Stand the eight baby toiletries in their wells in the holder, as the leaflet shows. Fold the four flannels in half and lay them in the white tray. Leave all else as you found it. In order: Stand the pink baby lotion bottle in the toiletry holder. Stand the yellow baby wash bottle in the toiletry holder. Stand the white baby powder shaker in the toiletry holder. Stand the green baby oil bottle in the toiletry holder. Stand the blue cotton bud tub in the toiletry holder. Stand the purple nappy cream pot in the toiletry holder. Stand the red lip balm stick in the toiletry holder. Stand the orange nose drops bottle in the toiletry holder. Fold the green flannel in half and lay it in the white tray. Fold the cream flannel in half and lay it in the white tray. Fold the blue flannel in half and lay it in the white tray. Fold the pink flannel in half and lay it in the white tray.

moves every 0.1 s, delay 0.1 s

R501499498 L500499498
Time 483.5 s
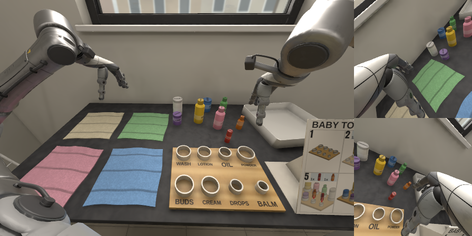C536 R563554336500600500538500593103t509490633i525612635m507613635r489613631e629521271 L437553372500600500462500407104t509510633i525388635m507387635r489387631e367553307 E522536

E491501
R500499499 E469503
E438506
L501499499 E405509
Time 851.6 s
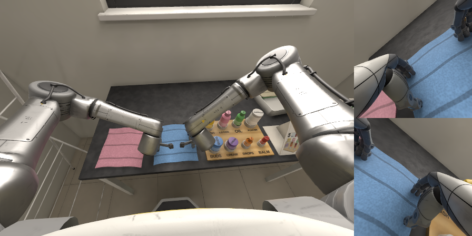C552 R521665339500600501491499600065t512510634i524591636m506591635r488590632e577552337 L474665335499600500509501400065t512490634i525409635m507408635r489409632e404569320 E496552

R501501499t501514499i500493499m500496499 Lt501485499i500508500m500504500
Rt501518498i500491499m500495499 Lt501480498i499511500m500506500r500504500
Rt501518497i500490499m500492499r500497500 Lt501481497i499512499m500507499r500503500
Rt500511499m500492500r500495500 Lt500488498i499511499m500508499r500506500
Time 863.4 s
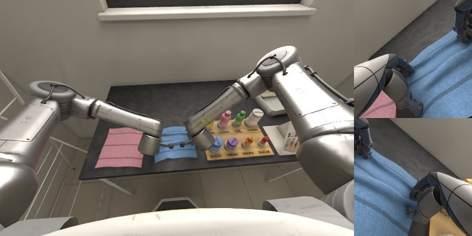C552 R521666339500600500492500600043t514523633i524582635m506583634r488586632e578552337 L474665335499600501509501400078t511496634i525401635m506402635r489402631e404569320 E496552

Rt497485501i501509501m500507501 Lt500488500i499507501m500504500r500505500
Rt498488500i500508500 Lt501483500i499509501m500506500r500504500
Rt498489500m500505501 Lt500489500i500507500r500503500
Ri500507500m500505501 Lt499496499r500504500
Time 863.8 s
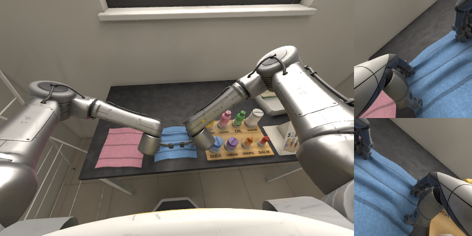C552 R521665339500600500492500600057t512513634i525587635m506586635r488588632e578552337 L474665335499600501509501400063t513485635i524407636m506405635r489407631e404568320 E496552

Ri501505500 Lt499499499i500504499m500506499r500506500
Rt499493500i501506500m501507501r500502500 Lt499499500m500506500r500505500
Rt499492500i501507500m501508501r500503500 Lt499502500i500501500m500503500r500501500
Ri501507500m500509501 Lt499507500i500496500m500496500r500493500
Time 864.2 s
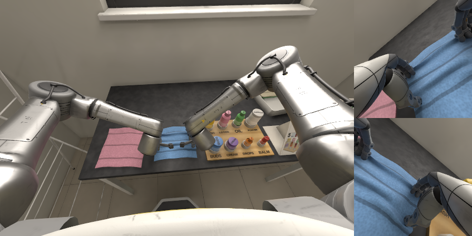C552 R521665339500600500492500600061t512512634i525591635m507588635r488590632e578552337 L474665335499600501509501400061t513486634i525409635m507408635r489412631e404568320 E496552

Rm500508501 Lt498511500i500493500m500493500r500488500
Lt498511500i500492500m500492500
Ri500501500m500507501 Lt498510500i500492500m500492501
Lt499508499
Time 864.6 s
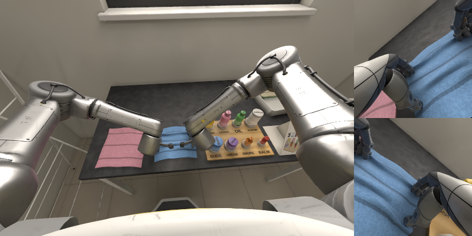C552 R521665339500600500492500600064t512511634i525594635m507590635r488591632e578552337 L474665335499600500509501400077t511496635i525401636m507403635r489401631e404569320 E496552

Ri500500501m500507501 Lt499507499i500496500m500494501
Rt499491499i499502500m500510501r500502500 Lt499507498i501495499m500493500r500498500
Rt498490499i499502500m500511501 Lt499505499m500492500
hold
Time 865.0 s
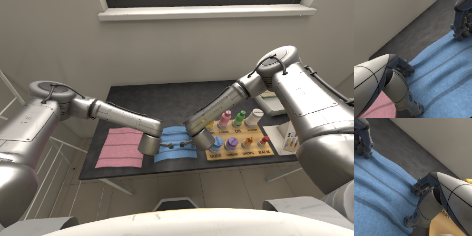C552 R521665339500600500492500600066t512510634i525594635m507591635r488592632e578552337 L474665335499600501509501400087t510502633i525397635m507400635r489399631e404569320 E496552

Rm500510501 Lt500501500i500499500m500493500
Rt498490500 Lt500499500
Rt499498500i500499500m500502500r500498500 Li500501500
Rt500505500i500496500m500498500r500495500 Lt500498500i500501500
Rt500507500i500495500m500497500 Lt500497500
Rt500506500m500497500r500495500 Lt500497501i500502501
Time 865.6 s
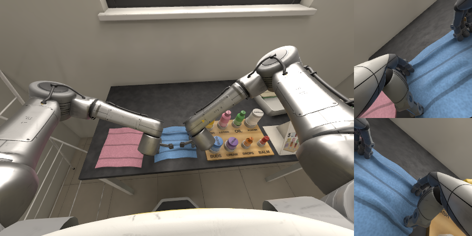C552 R521665339500600500492500600063t512512634i525592635m507592635r488588632e578552337 L474665335499600501509501400087t510501633i525397635m507399635r489399631e404569320 E496552

Rt500503500m500496500
Rt500502500r500497500 Lt500497501
Rt500501500 Li500501500m499497500r500501500
Lt500494500i500503500m500501500r500504500
Rt500501500i500499500 Lt500488501i500506501m500504501
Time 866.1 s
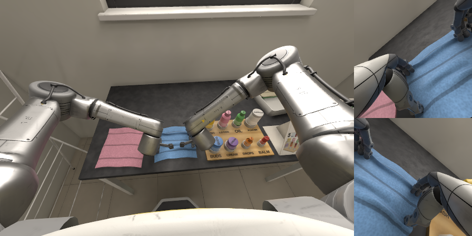C552 R521665339500600501492499600061t512513634i525590635m507590635r488585632e578552337 L474665335499600501509501400085t510499634i525398635m507398635r489400631e404569320 E496552

R501498498t500500499r500499500 L499497499t500485501i499508501m500505501r500503500
R501494498m500498500 L499493499t500490500i499506500m500504500r500503500
R500491499i500499500m500498500 L500491499t499497500i500502500r500503500
R500489499t500500501i500499500r500499500 L500489499t499501499i500501499m500503499r500504500
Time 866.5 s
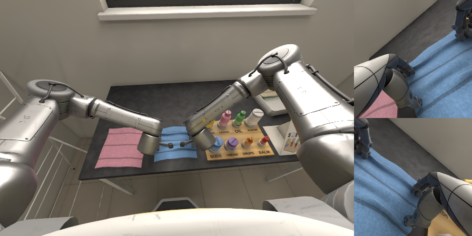C552 R521663339500600500492500600060t512513633i525589635m507588635r488584632e578550336 L474663334499600500509500400067t512487635i524405636m507403635r489405631e403567320 E496552

R500492498t500500501r500501500 L500492499t499503500i501500500m500501500r500502500
Rt500501501i500499500r500505500 L500496500t499504499i500498499m500501500r500499500
Rt500501500i500499500 L500499501i500499500r500499500
R500500499501500500500t500502500i500499500m500499500r500501500 L500500501501500500500t500501500i500501500m500501501r500501500
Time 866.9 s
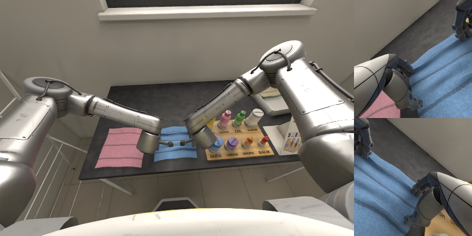C552 R521661339500600500492500600058t512513634i525588635m507588635r488588632e578549336 L474661335499600500509500400071t512491634i525404635m507405635r489406631e403565321 E496552

Rm500499500 L500500501t500498500i500505500m500505500r500503500
Rt500507500i500496500m500498500r500496500 Lt500496500i500502500m500501500r500504500
R500499499t500502500i500497500m500498500r500498500 L500499501t500500499m500501500r500501500
Rt501504500i500495500m500495500r500496500 Lt500498500i500502500m500503500r500503500
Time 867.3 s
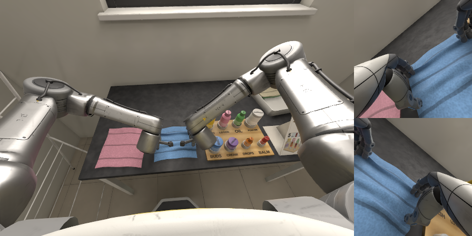C552 R521661339500600501492499600051t513518634i525585635m507585635r488585632e578549336 L474661336499600501509501400066t512489634i525407635m507407635r489409631e403565321 E496552

R500499499501500500500t501503500i500495500m500495500r500496500 L500499501501501500500t501495500i500505500m500505500r500505500
Ri500498500m500499500r500495500 Lt501493501i500506500m500506500
Rt500500499i500499500m500499500r500499500 L500499500t501496500i500507500m500505500r500505500
Rt500502500i500497500m500497500r500497500 L500500500t501496500i500506500m500506500r500505500
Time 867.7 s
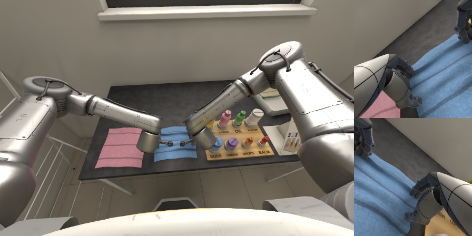C552 R521661339500600502492498600045t514520634i525582636m507582635r488580632e578549336 L474661336499600502508502400054t513483634i525413635m507413635r489414631e403565320 E496552

R500500498t501504500i500495500m500495500r500496500 L500500501t501497500i500505500m500505500r500505500
R500500498501500500500i500495500m500495500r500495500 Lt501496500i500506500m500506500r500505500
Rt501504500i500495500m500495500r500496500 L500499501501500499500t501493500i500505500m500505500r500505500
Rt501504500i500495500m500495500r500496500 Lt501495500i500505500m500505500r500505500
